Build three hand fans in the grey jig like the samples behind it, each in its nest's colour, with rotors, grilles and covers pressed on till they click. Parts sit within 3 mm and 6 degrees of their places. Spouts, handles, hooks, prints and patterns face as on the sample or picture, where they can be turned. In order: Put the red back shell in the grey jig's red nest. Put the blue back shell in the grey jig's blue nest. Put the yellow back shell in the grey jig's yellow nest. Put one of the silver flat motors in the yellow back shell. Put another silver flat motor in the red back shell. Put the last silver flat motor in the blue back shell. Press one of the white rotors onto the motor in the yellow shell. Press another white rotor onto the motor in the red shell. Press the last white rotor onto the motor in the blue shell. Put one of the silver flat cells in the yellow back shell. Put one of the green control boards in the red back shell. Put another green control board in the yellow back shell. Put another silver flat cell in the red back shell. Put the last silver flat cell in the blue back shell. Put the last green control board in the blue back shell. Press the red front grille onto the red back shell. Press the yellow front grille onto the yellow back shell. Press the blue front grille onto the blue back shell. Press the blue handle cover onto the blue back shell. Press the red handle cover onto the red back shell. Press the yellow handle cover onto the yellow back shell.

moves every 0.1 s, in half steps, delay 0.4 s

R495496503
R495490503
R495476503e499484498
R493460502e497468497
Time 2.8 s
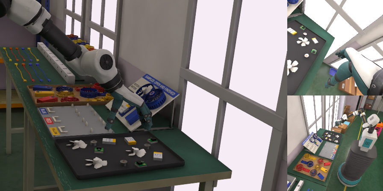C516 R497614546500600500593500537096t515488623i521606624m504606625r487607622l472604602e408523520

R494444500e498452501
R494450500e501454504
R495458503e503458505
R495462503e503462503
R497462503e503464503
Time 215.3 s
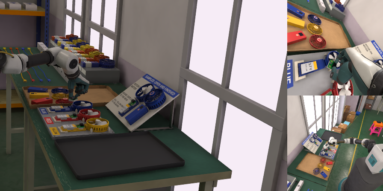C516 R436645699500600500536500593006t518532607i518560608m507545563r490542556l478542551e366593625

hold
R496496501500492500500
R493496502500484500500
R493498504500476500500
R488502507500468500500
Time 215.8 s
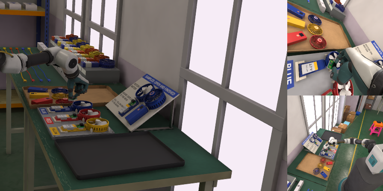C516 R435645699500600500536500593006t517532607i518560608m507545563r490543556l478542551e366593625

R486504507500464500500
R485504508500464500500
R485506508500464500500
R485508508500464500500
R486510507500464500500
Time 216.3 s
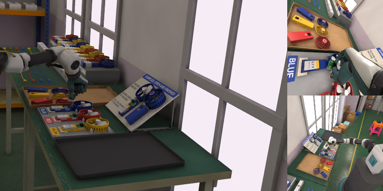C516 R433646700500600500514500599006t517532607i518560608m507545563r490543556l478542551e368593629

R486510507500464500500
R486514505500464500500
R486516507500466500500
R489514503500472500500
R493510502500480500500
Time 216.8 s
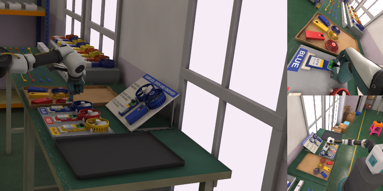C516 R430649702500600500485500599006t517532607i518560608m507545563r490543556l478542551e369595636

R496506501498488499500
hold
hold
hold
hold
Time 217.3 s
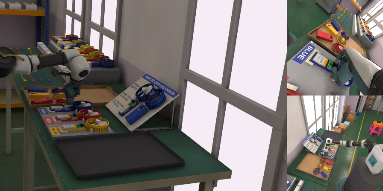C516 R428653703500600501461499592006t517532607i518560608m507545563r490543556l478542551e370597645

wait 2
R498498501500510500500
R495500503502516501500t500503499
R495506503502512501500
R496512501
R498514499
R498512499
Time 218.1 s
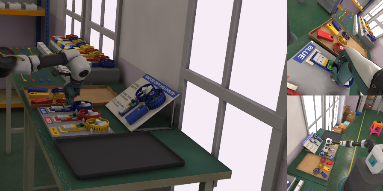C516 R428653703500600500462500593006t517532607i518560608m507545563r490543556l478542551e370597646

R498510499
hold
R498504501
hold
hold
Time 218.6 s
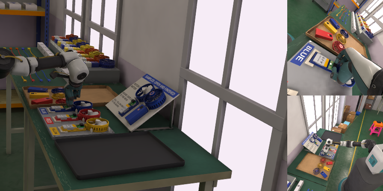C516 R428656703500600501467499594006t517532607i518560608m507545563r490543556l478542551e369598646

R494502498
R490502497
hold
R494504498
hold
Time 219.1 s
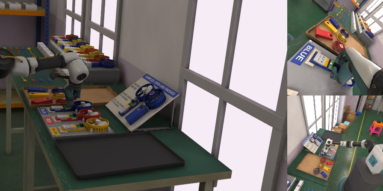C516 R428656703500600501467499594006t517532606i518560608m507545563r490543556l478542551e369598646

R496498501
hold
hold
Rt502503499
hold
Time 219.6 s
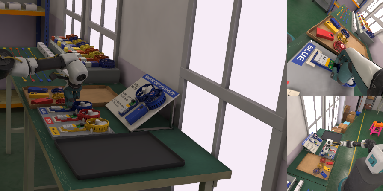C516 R428657703499600501467499594006t516532607i518560608m507545563r490543556l478542551e369599645

hold
R498496499t501501499i501497498
R498494501t499500500i500500501
Rt500498500i500502500
Rt499495501i499504500
Rt500494500i499507499m500499503r500499502l500499501
Rt500496500m500499507r500500504l501498505
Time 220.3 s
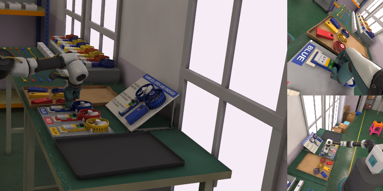C516 R427657703499600501467499594006t517532607i518560608m507545563r490543556l478542551e369599645

Rt501499499i500503499m500498507r500499505l500499503
R496486499499502498500t500495500i499505500m500499507r500499503l501498506
R496470501499506498500t500496500m500500505r500497504
R495462511499514498500t500496500
R491466527500526500500r500498503l500500502
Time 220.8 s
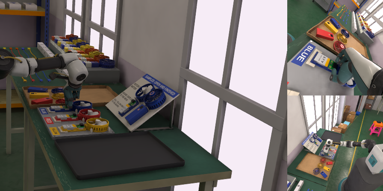C516 R427657703499600501467499594015t516526607i517568608m507544567r490543559l478541554e369599645

R486478544500536500500r500500502
R484484554500540500500m500500501r500500502l500500501
R482488559500540500500
R482492561501540498500r500501501
R482496561501540498500
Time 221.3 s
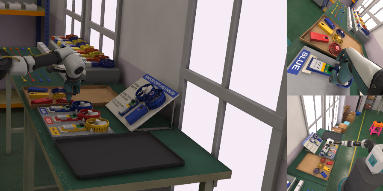C516 R426651707500600500480500598022t516522607i517572608m507544574r490539564l479539559e368598640

R484500560502538501500
R484502558502538501500
R486506554500540500500
R486510544499536498500
R490510528501526498500
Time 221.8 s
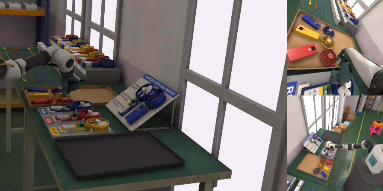C516 R422649722501600500516500599022t517521607i517572608m507544574r490540566l479539559e361607646

R494506513501516498500
hold
R496498499500502500500
hold
hold
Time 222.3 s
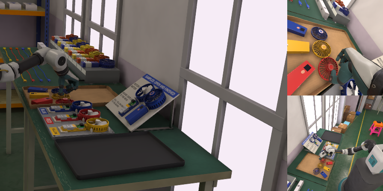C516 R420652733501600500544499590022t517521607i517572608m507544574r490540566l479539559e351615659

hold
R499508498
R499520496
R499528498
R498526499
R498522499500502500500
